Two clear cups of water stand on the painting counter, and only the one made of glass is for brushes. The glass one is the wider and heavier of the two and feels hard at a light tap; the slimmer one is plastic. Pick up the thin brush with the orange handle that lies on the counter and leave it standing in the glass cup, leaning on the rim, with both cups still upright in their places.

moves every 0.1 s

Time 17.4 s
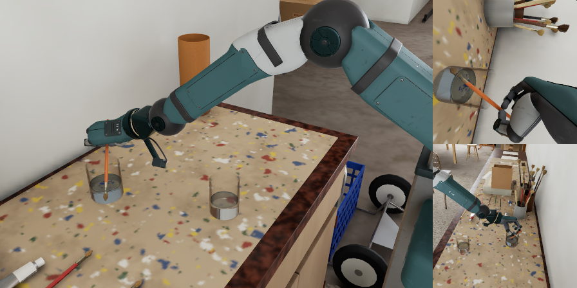C530 R434620458471562572404483476000t519532606i520550607m506544567e542541395

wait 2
Rm500500501
R500501501i500499500m500500501
R500502501t500499500i500501500m500500499
R500502501t500496501i500503500m500500499
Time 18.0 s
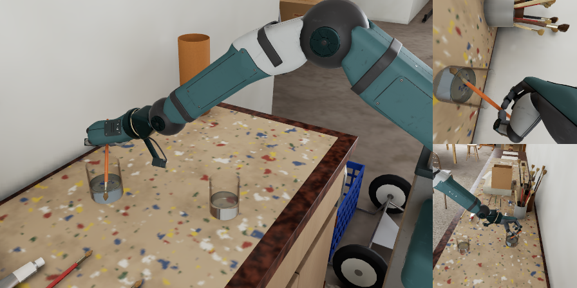C530 R434620458471562572404483476000t519532606i520550608m506544568e542541395

R500502501t500494501i500505500
R500501501t498486501i498522500m500500503
R502495498t497484509i496526503m500500505
R505487494t496487505i496522503m500500506
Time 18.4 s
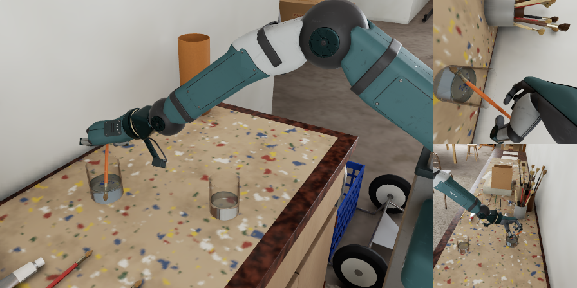C530 R434619458471562572404484476023t517519609i518569609m506543570e542541395

R509479489499500500500t498495500i497511502
R513473485497500501500
R518467481493502502500m500500501
R523465479490504503500m500500501
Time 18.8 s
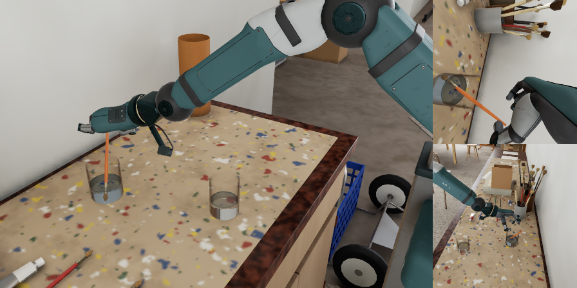C530 R439608452470565570405481477033t515514610i516580611m506543573e549531390

R525466480490504502500
R524469481490504502500
R520475484491504502500
R515481488493503501500
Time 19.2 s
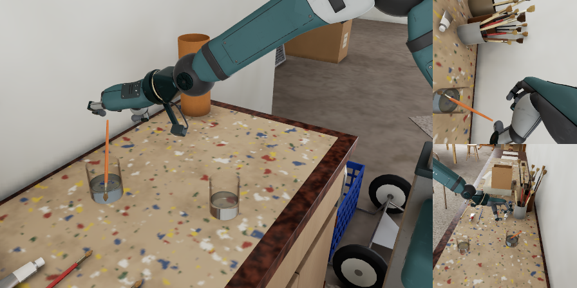C530 R449595443471573562405474486033t515514610i515580611m506543574e560519384

R508490494
hold
hold
hold
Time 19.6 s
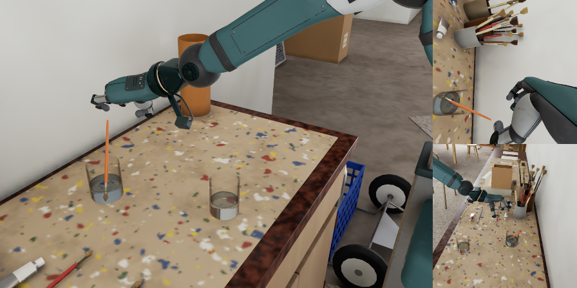C530 R451593441472575560404474488033t515514610i516580611m506543574e563517382

hold
hold
hold
hold
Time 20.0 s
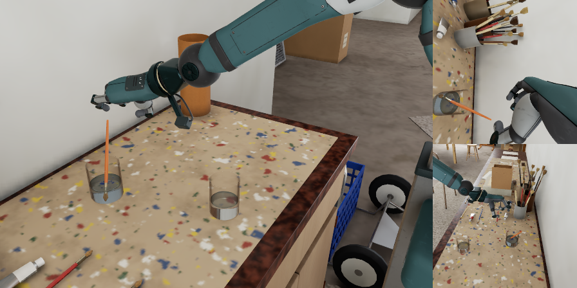C530 R451593442472575560404474488033t515514610i516580611m506543574e563517382

hold
hold
hold
hold
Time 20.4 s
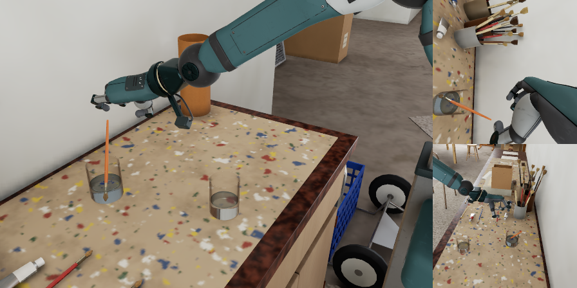C530 R451593442472575560404474488033t515514610i516580611m506543574e563517382

done
